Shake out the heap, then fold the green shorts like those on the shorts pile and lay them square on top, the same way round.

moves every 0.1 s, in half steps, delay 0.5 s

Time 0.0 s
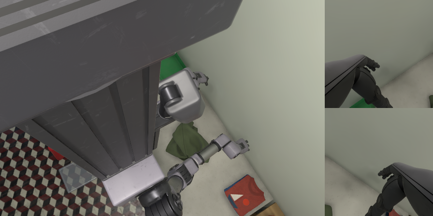C569 R623860328500600500588500548096t515488623i526605624m505606625r484606622l460602603e531797280 L568833413500600500412500452096t515512623i526395624m505394625r484394622l460398603e485802354

hold
B497501500
B488504500
B476507500
B465511500
B455514499
B447516499
B440518499
B438519500
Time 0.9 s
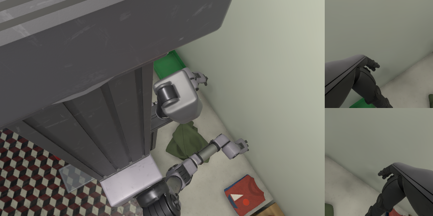C569 R620859328500600500588500548096t515488623i526605624m505606625r484606622l460602603e530797280 L566833413500600500412500452096t515512623i526395624m505394625r484394622l460398603e483802354

B437519499
B438519499
B443518499
B449516500
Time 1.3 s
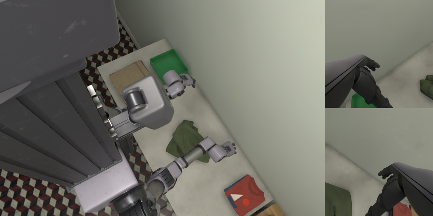C569 R599860323500600500588500548096t515488623i526605624m505606625r484606622l460602603e511797276 L545833408500600500412500452096t515512623i526395624m505394625r484394622l460398603e465802350

B457513500
B467510500
B478507499
B490503500
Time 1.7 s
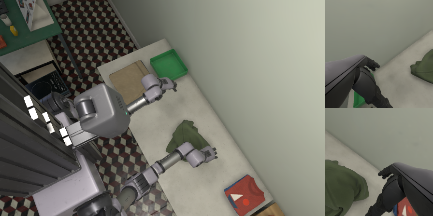C569 R572860317500600500588500548096t515488623i526605624m505606625r484606622l460602603e484797270 L518834402500600500412500452096t515512623i526395624m505394625r484394622l460398603e437802344

hold
hold
hold
hold
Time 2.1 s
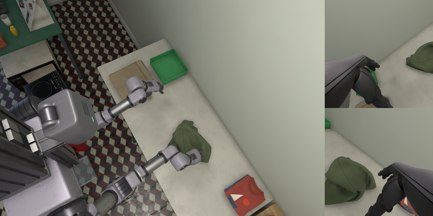C569 R554860314500600500588500548096t515488623i526605624m505606625r484606622l460602603e464797266 L500834399500600500412500452096t515512623i526395624m505394625r484394622l460398603e418802340

hold
R498496499 L476502528499492502500
R497492496499500502500 L454504553496484503500
R496494500 L462504543496488503500
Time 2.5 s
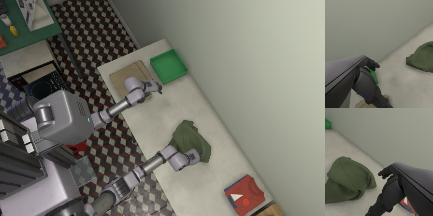C569 R553860313500600500588500548096t515488623i526605624m505606625r484606622l460602603e462797265 L499833398500600500412500452096t515512623i526395624m505394625r484394622l460398603e415802339

hold
hold
hold
R500500500 L479504527499492502500
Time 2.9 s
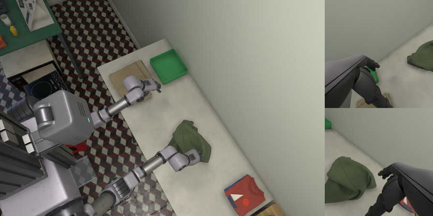C569 R553859313500600500588500548096t515488623i526605624m505606625r484606622l460602603e461797265 L496834402499600499414499449096t515512623i526395624m505394625r484394622l460398603e414802341

L456510554498486504500
L444512568497484505500
L445512566495482504500
L446512564495482504500
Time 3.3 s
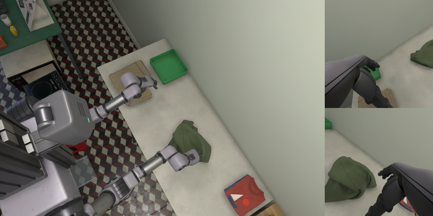C569 R553859313499600500588501548096t515488623i526605624m505606625r484606622l460602603e461797265 L493834406499600498416498446096t515512623i526395624m505394625r484394622l460398603e411803346

L445512566495482504500
L446512564497482505500
L446512564497482505500
L446512564495484504500
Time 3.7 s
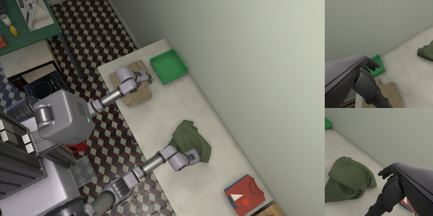C569 R553859313499600500588501548096t515488623i526605624m505606625r484606622l460602603e461797265 L484836416496600496422494438096t515512623i526395624m505394625r484394622l460398603e405802353

L445512566496484503500
L444510568498482504500
L446512564497482505500
L448512565497482505500
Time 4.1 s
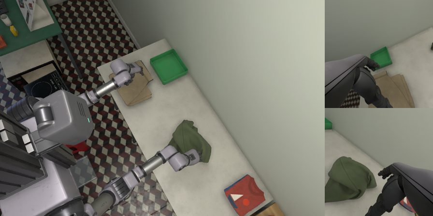C569 R553859313499600500588501548096t515488623i526605624m505606625r484606622l460602603e461797265 L472839430493599492431490428096t515512623i526395624m505394625r484394622l460398603e398800363

L450510562497484505500
L466506539499490502500
L489502512500496500500
hold
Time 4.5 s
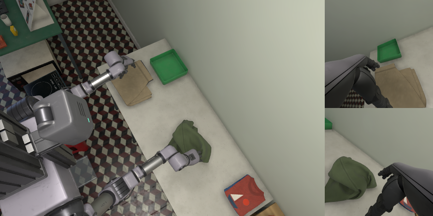C569 R553859313499600500588501548096t515488623i526605624m505606625r484606622l460602603e461797265 L460841444492599488441486420096t515512623i526395624m505394625r484394622l460398603e392795373

hold
hold
L500500500
R503488490501498498500 L515496481501508498500
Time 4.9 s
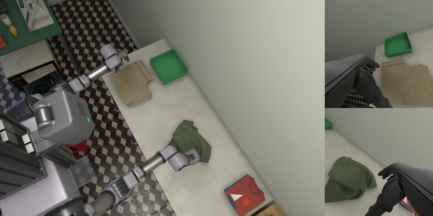C569 R553859313499600500588501548096t515488623i526605624m505606625r484606622l460602603e461797265 L452843454491599485449483416096t515512623i526395624m505394625r484394622l460398603e390791380

R507466474502496496500 L541488447502518496500
R510452460503494495500 L560484421505526496500
R511446458505492494500 L568482414505530496500
R510446460505492494500 L568480414503532495500
R511446458503494495500 L566480417503530495500
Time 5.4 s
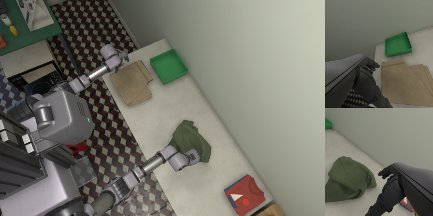C569 R553859313499600500588501548096t515488623i526605624m505606625r484606622l460602603e461797265 L452843454491598485449483416096t515512623i526395624m505394625r484394622l460398603e390791379

R511446458503494495500 L565480414503530495500
R511448458505494496500 L564482416503530495500
R511446458505492496500 L568480414503532495500
R512448459503492495500 L566480417503530495500
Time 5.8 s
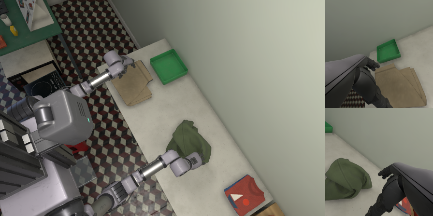C569 R554850306503600502586496551096t515488623i526605624m505606625r484606622l460602603e459800260 L463840440491599490435487425096t515512623i526395624m505394625r484394622l460398603e391796372

R511446458503494495500 L567480415504530493500
R511446458505494494500 L566480413504530493500
R511446458505494494500 L565480414503530495500
R511446458503492495500 L567480415503530495500
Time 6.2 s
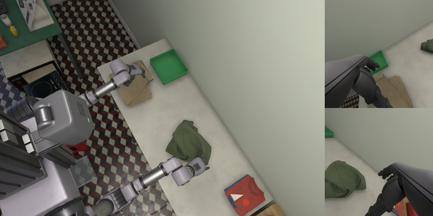C569 R557838297507600505583491555096t515488623i526605624m505606625r484606622l460602603e459803253 L477836422493600494419491441096t515512623i526395624m505394625r484394622l460398603e398800361

R510458469502494496500 L553484433502524496500
R506482485 L525494470501512498500
L505498496
R499500502
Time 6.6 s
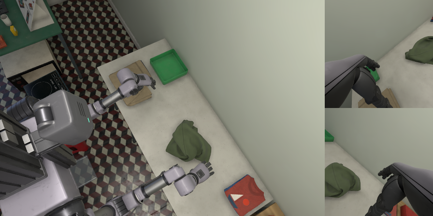C569 R559827289511599509579486559096t515488623i526605624m505606625r484606622l460602603e462804244 L491832404497600498408497460096t515512623i526395624m505394625r484394622l460398603e408803348

hold
hold
B501499500
B508495500
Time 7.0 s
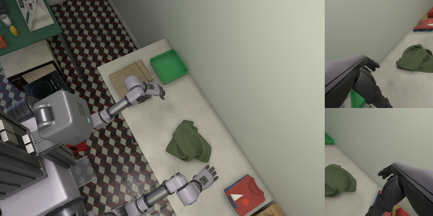C569 R561819282514598511577483562096t515488623i526605624m505606625r484606622l460602603e466804236 L502828391499600500403500476096t515512623i526395624m505394625r484394622l460398603e417801339

B519488501
B532480501
B542473501
R503498499 B548469501
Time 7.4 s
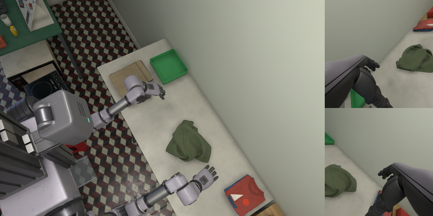C569 R561819283514599511577483562096t515488623i526605624m505606625r484606622l460602603e466804236 L501828391500600500403500476096t515512623i526395624m505394625r484394622l460398603e417801339

B549469501
B546471501
B537477501
B526484501
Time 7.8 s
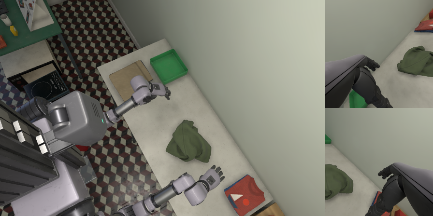C569 R572819282514599511577483562096t515488623i526605624m505606625r484606622l460602603e474804236 L512829391500600500403500476096t515512623i526395624m505394625r484394622l460398603e425801339

B512493501
hold
hold
hold
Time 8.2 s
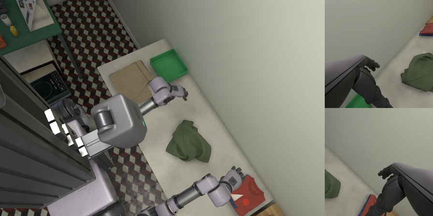C569 R596818281514598511576483562096t515488623i526605624m505606625r484606622l460602603e498804234 L536828389500600500403500476096t515512623i526395624m505394625r484394622l460398603e449801337

hold
hold
hold
R500506500 L500506500
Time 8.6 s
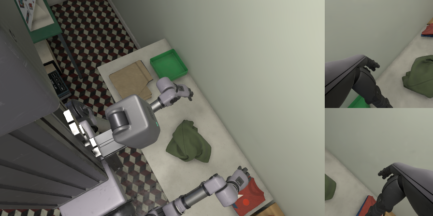C569 R601819281513599511576483562096t515488623i526605624m505606625r484606622l460602603e507804234 L541829389499600500403499475096t515512623i526395624m505394625r484394622l460398603e457801337

R500516500e500516500 L500516500e500516500
R500530500e500532500 L500530500e500532500
R500542500e500542500 L500542500e500542500
R500550500e498542499 L500550500e498542499
R500552500e496544498 L500552500e498544499
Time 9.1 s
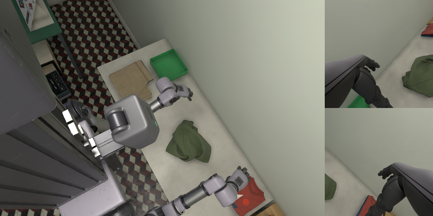C569 R601819281513599511576483562096t515488623i526605624m505606625r484606622l460602603e506804234 L541828389500600500403500475096t515512623i526395624m505394625r484394622l460398603e457801337

R498546499e498544499 L498546499e500544500
R500540500e500542500 L500538500e500542500
R500540500e500542500 L500540500e500542500
R500542500e500542500 L500542500e500542500
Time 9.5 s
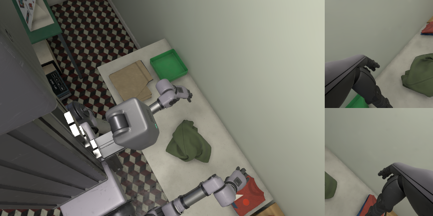C569 R601824281514598511576483562096t515488623i526605624m505606625r484606622l460602603e506809234 L541834389500600500403500475096t515512623i526395624m505394625r484394622l460398603e457807337

R500542500e500542500 L500542500e500542500
R500540500e500542500 L500540500e500542500
R500542500e500542500 L500542500e500542500
R500542500e500542500 L500542500e500542500
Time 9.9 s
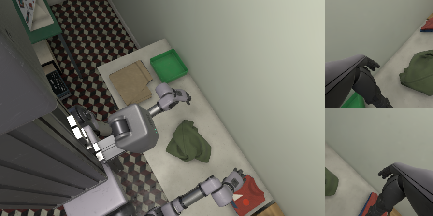C569 R601835281513598511576483562096t515488623i526605624m505606625r484606622l460602603e506818234 L541845389500600500403500475096t515512623i526395624m505394625r484394622l460398603e456816337

R500542500e500542500 L500542500e500542500
R500540500e500542500 L500540500e500542500
R500536500e502542501 L500536500e502542501
R500524500e504536502 L500524500e504536502
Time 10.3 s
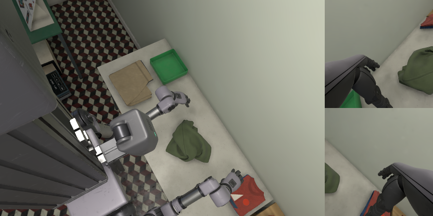C569 R601843281513598511576483562096t515488623i526605624m505606625r484606622l460602603e506827234 L541853389500600500403500475096t515512623i526395624m505394625r484394622l460398603e456825337

hold
hold
hold
hold
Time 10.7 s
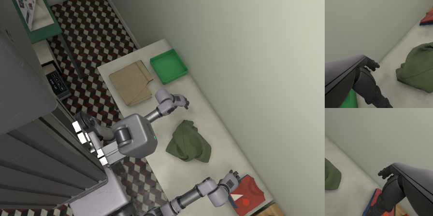C569 R601852281513598511576483562096t515488623i526605624m505606625r484606622l460602603e506836234 L541862389500600500403500475096t515512623i526395624m505394625r484394622l460398603e456834337

hold
L518524491500502500500
L533546484500506500500
L541554478500506500500
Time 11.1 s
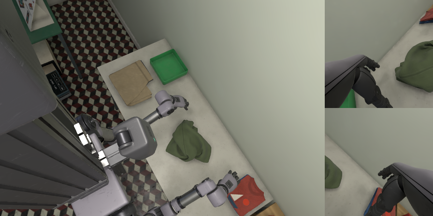C569 R601855281514598511576483562096t515488623i526605624m505606625r484606622l460602603e506841234 L541865389500600500403500475096t515512623i526395624m505394625r484394622l460398603e457838337

L541552483500506500500
L541554481501506498500
L541556481501506498500
L541556478500506500500
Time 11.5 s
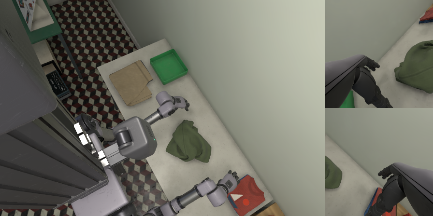C569 R601855281513599511576483562096t515488623i526605624m505606625r484606622l460602603e506841234 L543869388499600500403499477096t515512623i526395624m505394625r484394622l460398603e458838336

L539556482500506500500
L526562489501504498500
L512570495
L504576497
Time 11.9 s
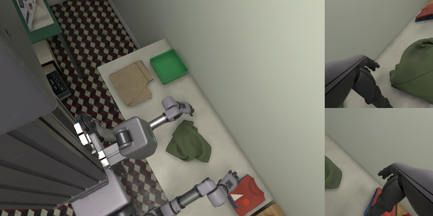C569 R601855281514598511576483562096t515488623i526605624m505606625r484606622l460602603e506841234 L552880384500600500402500481096t515512623i526395624m505394625r484394622l460398603e463836334

L503570499
L502544501
L500514500
hold
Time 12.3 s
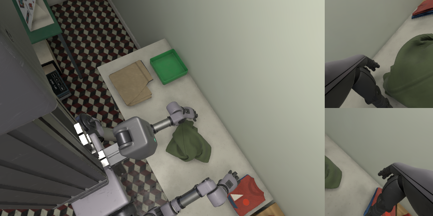C569 R601855281514598511576483562096t515488623i526605624m505606625r484606622l460602603e506841234 L559893381500600500401500485096t515512623i526395624m505394625r484394622l460398603e468833334

hold
Lt500499501i500501501m500502500r500502500l500501501
Lt500496501i500505501m500505500r500505500l501503502
Lm500505500r500505500
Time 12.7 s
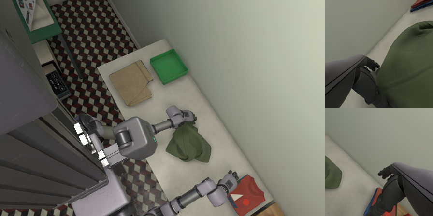C569 R601855281514598511576483562096t515488623i526605624m505606625r484606622l460602603e506841234 L559905381500600500401500485096t515512623i526395624m505394625r484394622l460398603e471831337

Lt500495501i500503500m500505500r500505500l501503501
Lt500494500i500499499m500505500r500505500l501504502
Lt500495500m500505500r500505500l501505502
Lt500496500m500505500r500505500l501505502
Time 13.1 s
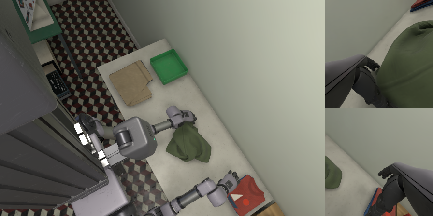C569 R601855281513599511576483562096t515488623i526605624m505606625r484606622l460602603e506841234 L559905381500600500401500485096t515511623i526396625m505395625r484395622l460399604e471831337

Lt500495500i500496498m500505500r500505500l501503501
Lt500495500m500505500r500505500l501503501
Lt500495500i501492498m500505500r500505500l501505501
Lt500495500m500505500r500505500l502507501
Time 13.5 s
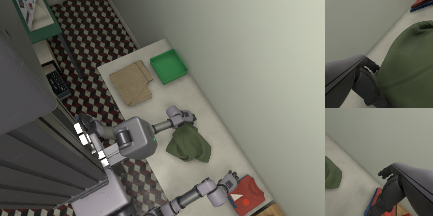C569 R601855281513599511576483562096t515488623i526605624m505606625r484606622l460602603e506841234 L559905381500600500401500485086t515504624i525405627m505402625r485402622l462405607e471831337

Lt500495500m500505500r500505500l501507501
Lt500495500m500505500r500505500l501505500
Lt500495500m500505500r500505500l501504500
Lt500496500m500505500r500505500l501504500
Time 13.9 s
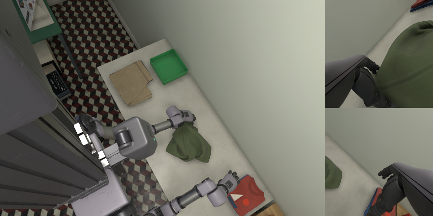C569 R601855281513599511576483562096t515488623i526605624m505606625r484606622l460602603e506841234 L559905381500600500401500485077t515498624i525404627m505408625r485409622l463410609e471831337

Lt500496500m500505500r500505500l501504500
Lt499496500m500505500r500505500l501504500
Lt499496500m500505500r500505500l501504500
Lt500496500m500505500r500505500l501504500
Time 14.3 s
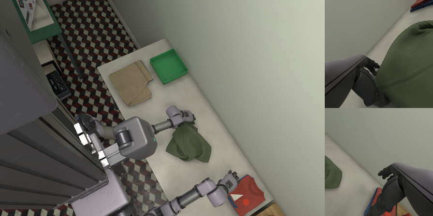C569 R601855281513599511576483562096t515488623i526605624m505606625r484606622l460602603e506841234 L559905380500600500401500485072t515492624i526397625m505415625r486415622l465419610e471831337

Lm500505500r500505500l501504500
Lt500497500m500505500r500505500l501504500
Lt500496500m500505500r500505500l501505500
Lm500505500r500505500l501505500
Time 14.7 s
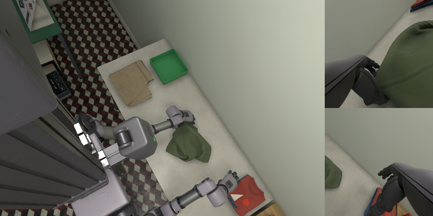C569 R601855281513599511576483562096t515488623i526605624m505606625r484606622l460602603e506841234 L559905381500600500401500485064t515488624i526397625m505421625r486421622l466424610e471831337

Lt500496500m500505500r500505500l501505500
Lt500496500m500505500r500505500l501505500
Lt500496500m500505500r500505500l501505500
Lt500496500m500505500r500505500l501506500
